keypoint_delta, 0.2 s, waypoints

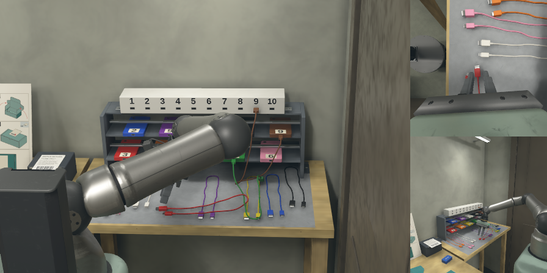R -145 933 1704, -32 94 8, -3 -9 100, 22. Camera 978, -1 40 91, 100 3 0

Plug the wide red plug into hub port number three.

R500501501501499499501500499
